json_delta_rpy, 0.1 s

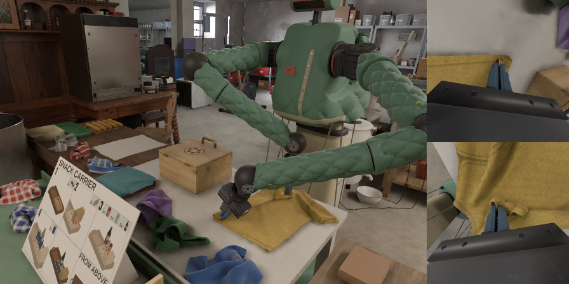R 433 214 34, 0 0 -100, 99 11 0, 3. L 743 169 24, 3 -47 -88, 6 -88 47, 2. Camera 1326 798 616, -60 -72 -35, -77 64 2

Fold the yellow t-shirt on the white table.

{"right": {"position": {"x": 1.6, "y": 7.5, "z": -1.2}, "grip": 0.02}, "left": {"position": {"x": 0.0, "y": -0.1, "z": 0.0}, "grip": 0.00}}
